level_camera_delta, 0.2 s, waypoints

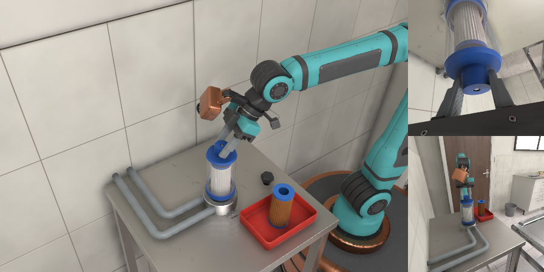R 43 707 779, -53 83 -17, 30 0 -95, 37. Camera 928, 0 65 76, 100 0 0

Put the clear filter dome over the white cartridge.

R500515501500500500464
